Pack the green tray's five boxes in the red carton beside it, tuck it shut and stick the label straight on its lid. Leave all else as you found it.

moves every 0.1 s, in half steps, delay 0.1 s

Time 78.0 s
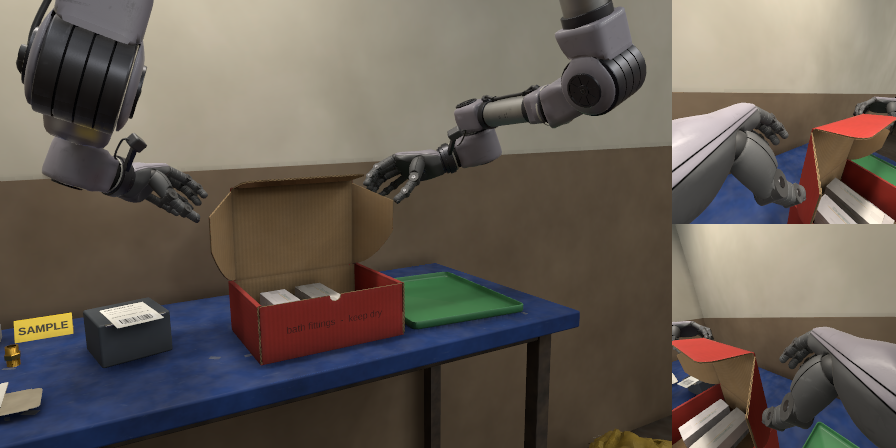C509 R525527528433566465434470569068t515505624i524589625m505589625r485590621l464587610e602479458 L436527486569566530513529405069t515495624i524411625m505411625r485410622l463413609e441482380

Ll500501501
R492502498498500499500 L503502503l500501500
R479508492494500498500 L518508511498500499500l500499500
R466512488492500498500 L530512519497500497500
R463508485 L536510521497500497500
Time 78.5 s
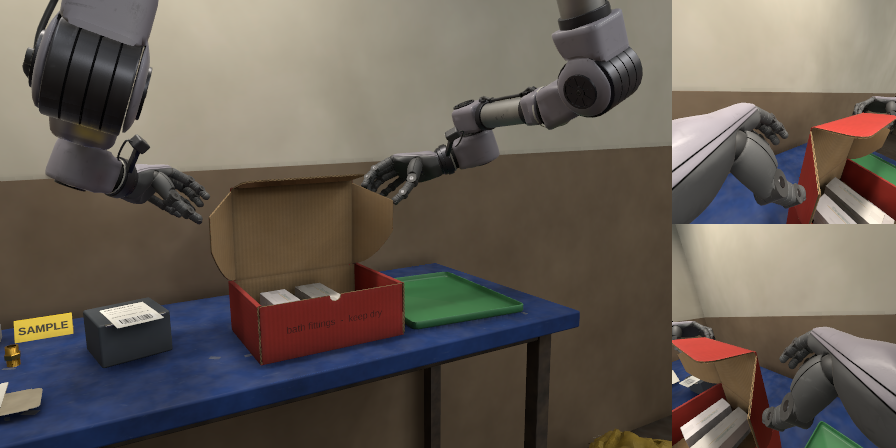C509 R523528527434566464434472570068t515505624i524589625m505589625r485589621l464587610e599480457 L438528487569566529513529405069t515495624i524411625m505411625r485411622l464414610e443483381

R463504483 L534504518
R464502481t500499500 L537502517
R464502481 L537502517
R466502480 L537502515
R471502477 L535502508
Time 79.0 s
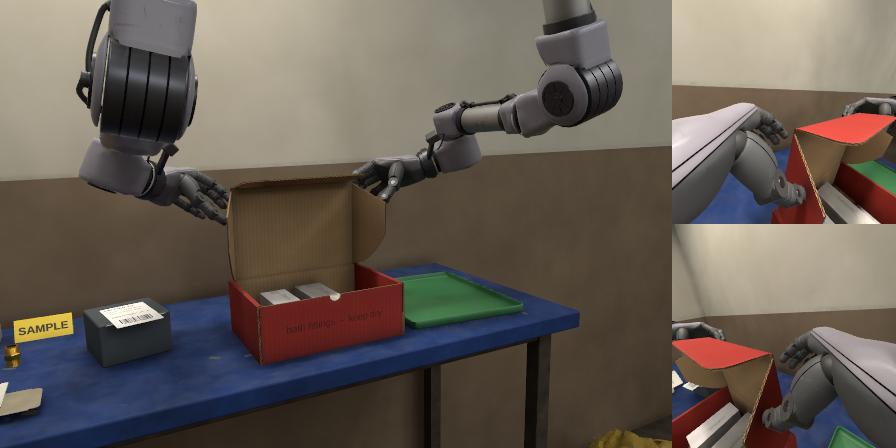C509 R513529523434565462434474570070t515504624i524589625m505589625r485589621l464587610e590484453 L448529492570565528513527405070t514496624i524411625m505411625r485411622l463412609e453486386

R478502475t501501501 L531502501t501499501
R487502473502500501500 L529502494501498502500t501499501
R499504473508502500500t502502501 L523504484507498506500t502499501
R508506473514502502500 L517506476510498509500t502498500
R510510472516502502500 L511508474511498512500t503499500
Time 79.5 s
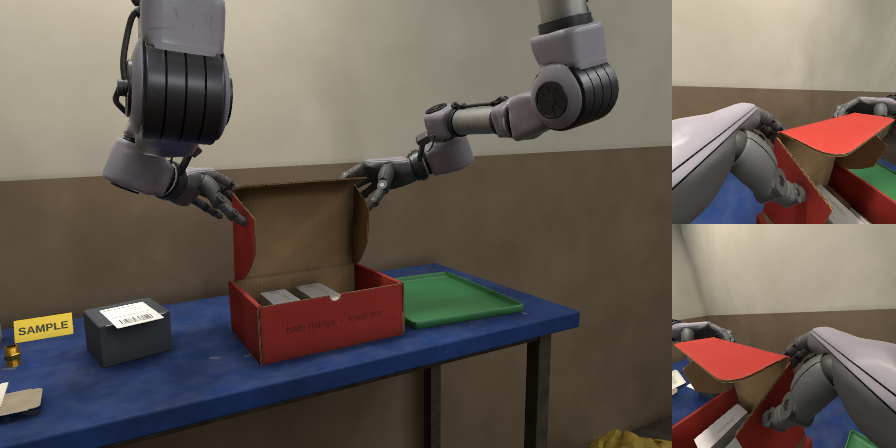C509 R508530517434566465434472570069t514504625i524589625m505589625r485589621l464587610e587485446 L456530491568566530513529405069t514495625i524411625m505411625r485411622l463412609e461487385

R511510476516504502500t502501500 L510510478511498512500
R511512476516504502500 L512512479509498511500
R511514474514502502500t501500500i500499500m500499500 L513514477509498511500
R511516474512502501500t500504500i500496500m500498500 L513516477510498509500
R511516476512502501500t500507500i499494500m500497500r501493500l501495500 L513516477508496509500
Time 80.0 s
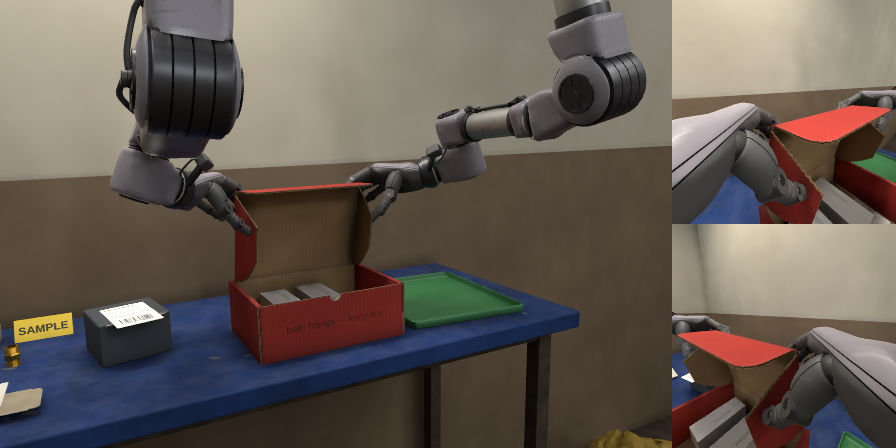C509 R511533510432570476436460566068t515506625i524589625m505589625r485589621l464587610e591484437 L458533485560570538511540409068t516494625i524411625m505411625r485411622l463412609e466485377

R511518474513502499500t500505500l501495500 L513518475508496509500
R513522477511502499500t501503500m500498500r501493500l501496499 L513520475508498509500
R511524476508500500500t501501500l500500498 L511524476506500508500t500501500i500501501
R512522480509498498500t501500500i500496500 L508522479504502507500
R507514490t501499500
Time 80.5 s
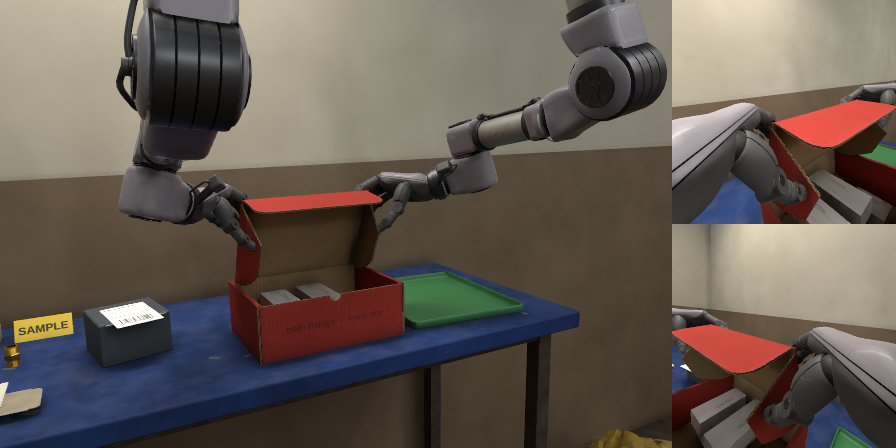C509 R514538504432571485437453562062t514509625i524588625m505585625r486581621l465580610e594482431 L461538479554572544509547412069t515495625i524410625m505411625r485411622l463412609e468484371

Rt501499500 L501504496t500501500i500499500
Rt501499500i500497500 Lt500496500i500501500m500501500r500504500l501503500
Rt501499500 Lt501491500i500504500m500502500r500501500l500499500
R501500496498500499500t501499500i500498500m500501500 L501498498498500499500t501490500r500499500
R508498494491500495500t501496500i500501501m500504500r500505501l499504500 L498496493490500497500t501497500i500500501m500498500r500495500l499494498
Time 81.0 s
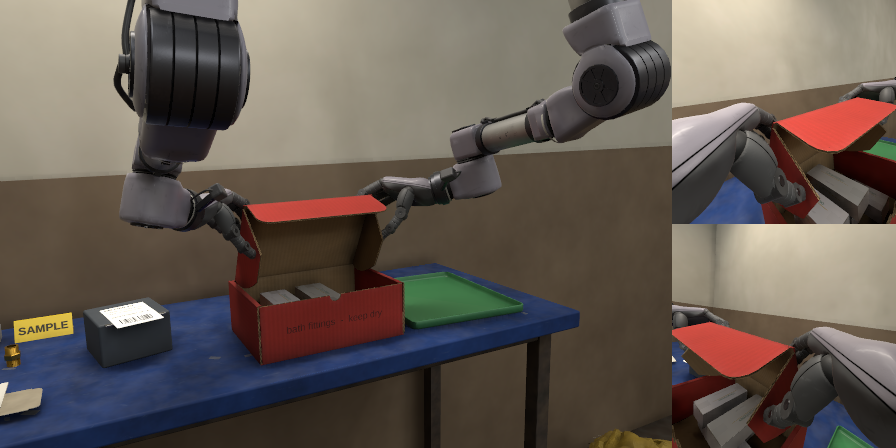C509 R515539503432572486437452561064t514507625i524587625m505585625r486580621l465580609e595482431 L462540477553572544507548413067t514494625i524411626m505412625r486413622l464415610e468483370

R513498491486500490500t501492500i501507501m500509500r499513501l497512498 L498496485483500493500t501508500i501494500m500492500r499492500l498493497
R515496492485500487500t501490500i501508500m500511500r499515500l497513497 L499496483481500493500t501514500i501492499m500490500r499492500l498492497
R513494489483500487500t501492500i501506500r499511499l498508498 L501496484479502494500t501513499i501494499
R510494486476500483500t501495500 L504494485471502492500t501509499i500496500
R507492481472498480500t501499500 L509492482467502491500
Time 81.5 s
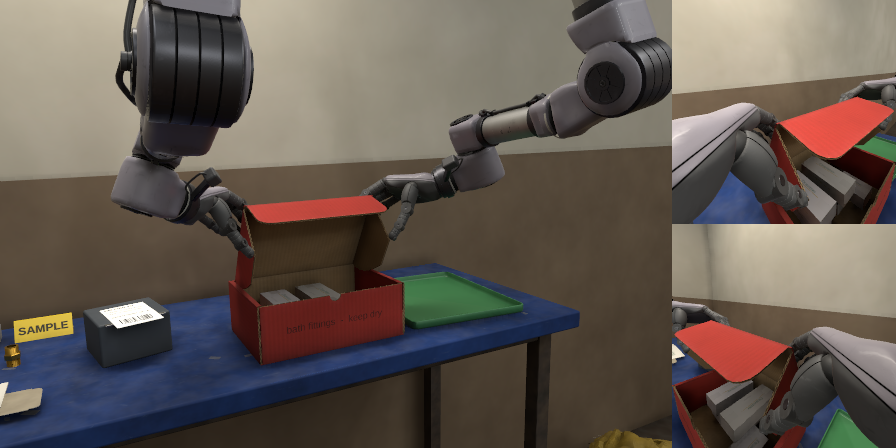C509 R518539501439576477433465566086t515496625i525598625m505597625r485596622l462594607e595481429 L461539474556575533508535407084t515502624i525402625m505403625r485403622l462406607e469483369

R507488475472498480500t500501500l500501500 L515488477467500493500t500500501
R510488472476500483500i500498500 L517488476471500494500i500502500
R510492474481500486500l500501500 L515492477477500493500t500498500
R507496477484500489500m500498501 L511496482483500495500
R495504480493500494500r500498501 L517504490
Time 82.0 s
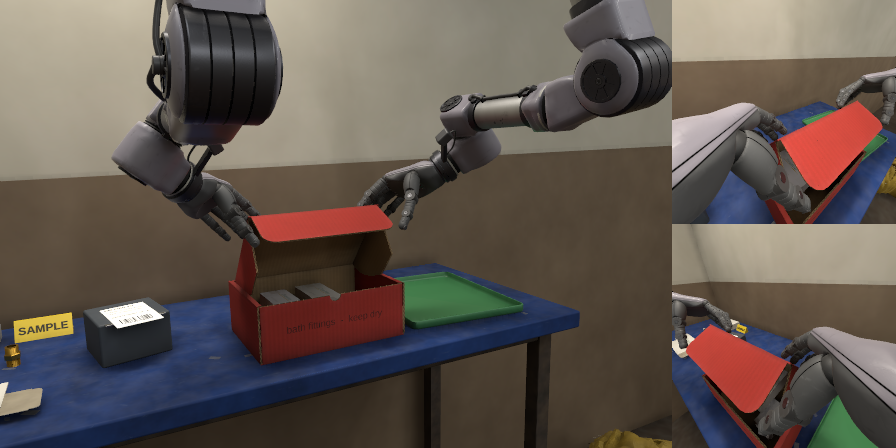C509 R521536494452577459429493570087t515496625i525598625m505599625r485599621l462595607e592482425 L465536468562578512510507401088t515505625i525402625m505402625r485401622l462404606e475483370

R487512480500500500500m500498500r500497501 L526510497500500500500r500502500
R481514478505500504500 L527514499506500502500
R479512478507500504500r500497501 L530512504508500502500r500502500
R475510478506500502500m500501500 L532510505505502504500
R478508481504500501500 L527506506503500503500
